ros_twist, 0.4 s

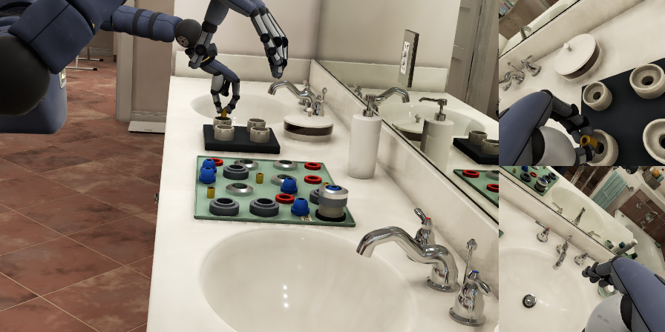R 391 -420 335, 0 0 -100, 98 -20 0, 96, tips 15 -12 123, 21 106 124, 4 106 125, -13 107 122, -28 104 102. L 521 409 82, 0 0 -100, -96 -29 0, 7, tips 15 -36 125, 24 -59 125, 6 -59 125, -10 -43 56, -22 -41 51. Base. Camera 202 -1426 497, 20 93 -29, 98 -19 8

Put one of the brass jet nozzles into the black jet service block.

right_twist: {linear: {x: 0.000, y: 0.000, z: 0.000}, angular: {x: 0.00, y: 0.00, z: 0.00}}
right_gripper: {position: 0.096}
right_thumb: {thumb_x: 0.000, thumb_y: 0.000, thumb_z: 0.000}
right_index: {index_x: 0.000, index_y: 0.000, index_z: 0.000}
right_middle: {middle_x: 0.000, middle_y: 0.000, middle_z: 0.000}
right_ring: {ring_x: 0.000, ring_y: 0.000, ring_z: 0.000}
right_little: {little_x: 0.000, little_y: 0.000, little_z: 0.000}
left_twist: {linear: {x: -0.005, y: -0.001, z: -0.035}, angular: {x: 0.00, y: 0.00, z: 0.00}}
left_gripper: {position: 0.000}
left_thumb: {thumb_x: 0.000, thumb_y: 0.000, thumb_z: 0.000}
left_index: {index_x: 0.000, index_y: 0.000, index_z: 0.000}
left_middle: {middle_x: 0.000, middle_y: 0.000, middle_z: 0.000}
left_ring: {ring_x: 0.000, ring_y: 0.000, ring_z: 0.000}
left_little: {little_x: 0.000, little_y: 0.000, little_z: 0.000}
cmd_vel: {linear: {x: 0.000, y: 0.000}, angular: {z: 0.000}}
